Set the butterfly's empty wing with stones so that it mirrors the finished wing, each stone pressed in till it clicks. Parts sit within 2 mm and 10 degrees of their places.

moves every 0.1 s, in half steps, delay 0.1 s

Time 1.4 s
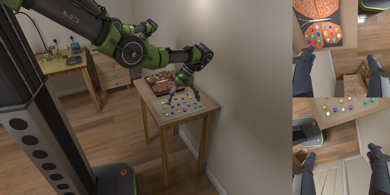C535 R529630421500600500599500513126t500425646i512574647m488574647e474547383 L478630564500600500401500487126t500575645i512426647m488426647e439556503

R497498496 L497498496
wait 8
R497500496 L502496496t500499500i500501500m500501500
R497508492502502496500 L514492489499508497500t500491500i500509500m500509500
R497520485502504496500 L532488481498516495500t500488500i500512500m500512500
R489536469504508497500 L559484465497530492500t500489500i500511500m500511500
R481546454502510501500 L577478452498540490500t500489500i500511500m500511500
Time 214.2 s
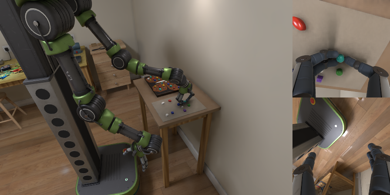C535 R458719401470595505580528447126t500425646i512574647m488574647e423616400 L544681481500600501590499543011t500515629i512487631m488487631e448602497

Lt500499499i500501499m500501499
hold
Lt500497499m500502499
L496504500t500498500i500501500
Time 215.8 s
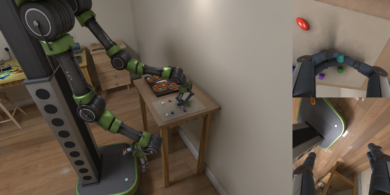C535 R458719401470595505580528447126t500425646i512574647m488574647e423616400 L543679481500600500590500543010t500514629i512487631m488487631e446603497

L481458567497468505500
L474452590495458506500
L469456612495452506500
L464466626495450506500
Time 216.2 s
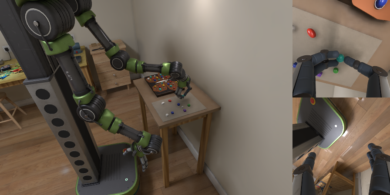C535 R458719401470595505580528447126t500425646i512574647m488574647e423616400 L540671492498600498581503559010t500514629i512487631m488487631e443605502

L462480634495450506500
L460492633495450506500
L463500627495450506500
L466506618495450506500
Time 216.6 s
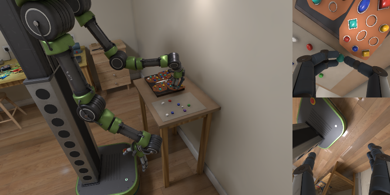C535 R458719401470595505580528447126t500425646i512574647m488574647e423616400 L535668511496600494563508577010t500514629i512487631m488487631e440607508

L472508598495452504500
L476510577495458504500
L483508554496466503500
L489506535496474503500
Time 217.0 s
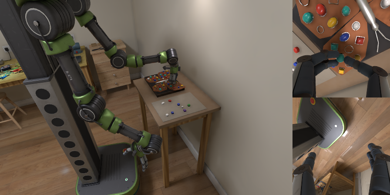C535 R458719401470595505580528447126t500425646i512574647m488574647e423616400 L531670528495599489539512591010t500514629i512487631m488487631e440607514

L493502517
L496500507
hold
hold
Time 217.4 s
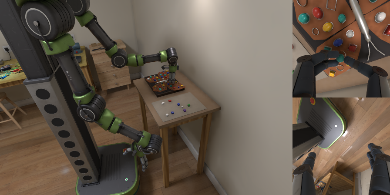C535 R458719401470595504580528447126t500425646i512574647m488574647e423616400 L529671533496599486528514595010t500514629i512487631m488487631e441607515

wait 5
L498498499
hold
hold
L498504499
L499510497501500498500
L499514497
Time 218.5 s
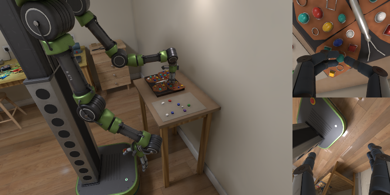C535 R458719401470595504580528447126t500425646i512574647m488574647e423616400 L529671532496599487528514595010t500514629i512487631m488487631e441607515

L498514499
L497512501
L499510502
hold
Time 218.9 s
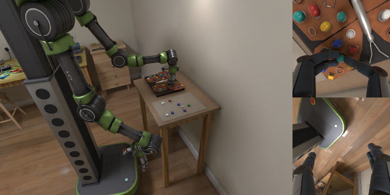C535 R458719401470595504580528447126t500425646i512574647m488574647e423616400 L529674532496599487528514595010t500514629i512487631m488487631e441607515

hold
L498500499t500499500i500501500m500501500
Lt500501500i500499500m500499500
Lt500503500i500498500m500498500
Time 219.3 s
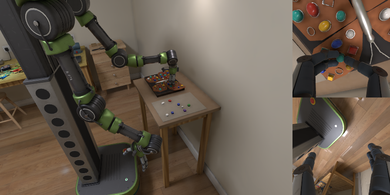C535 R458719401470595504580528447126t500425646i512574647m488574647e423616400 L530674532496599487528513595011t500515629i512487631m488487631e441607515

Lt500503500i500497500m500497500
hold
hold
Lt500501500
Lt500501500
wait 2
L497486501498500499500
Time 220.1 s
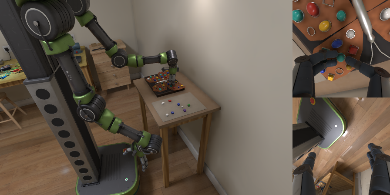C535 R458719401470595504580528447126t500425646i512574647m488574647e423616400 L530674532496599487528514595017t500518629i512484631m488484631e441607515

L496474498497500501500
L494468486496500500500i500499500m500499500
L491470473495500502500
L489482469
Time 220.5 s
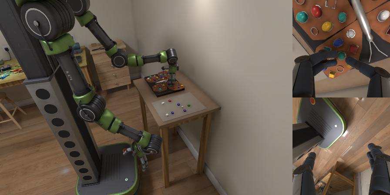C535 R458719401470595504580528447126t500425646i512574647m488574647e423616400 L529671532496599486528515595017t500518629i512484631m488484631e440607515

L491494473t500500501
L493508483497500501500
L496516491
L498522499
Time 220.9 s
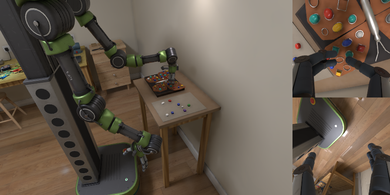C535 R458719401470595504580528447126t500425646i512574647m488574647e423616400 L528670527496599484528517595018t500518629i512483631m488483631e439608514

L498524504
L498528504
L498530504t500503502
L498528504t500505504
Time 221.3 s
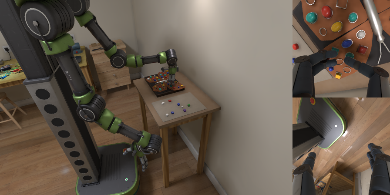C535 R458719401470595505580528447126t500425646i512574647m488574647e423616400 L528672528496599484528517594014t500514627i512483631m488483631e440607514

L497526501t500507506
Lt500509508
L497520496t500511509
L495500493t500513510
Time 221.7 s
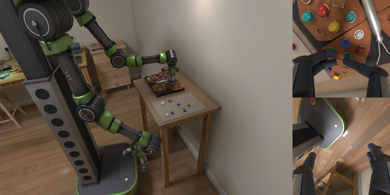C535 R458719401470595505580528447126t500425646i512574647m488574647e423616400 L528673528496599484528516595012t500512624i512483631m488483631e440607514

L494480490t500514510i500501500
L496472500t500515510
L498474517t500513507
R497498501 L500482527
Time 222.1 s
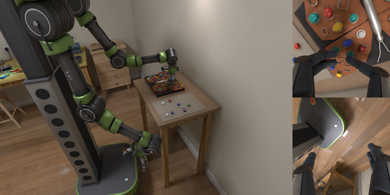C535 R458719401470595505580528447126t500425646i512574647m488574647e423616400 L528670528495599484528517594024t500524634i512483631m488483631e440608514

L499490524t500501500
L499494515t500493496
Lt500491495
hold
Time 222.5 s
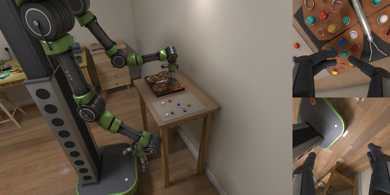C535 R458719401470595504580528447126t500425646i512574647m488574647e423616400 L528668531495598483528517594023t500523633i512483631m488483631e440607515

Lt500497498
hold
hold
L495498484503504499500
L491498466505508498500
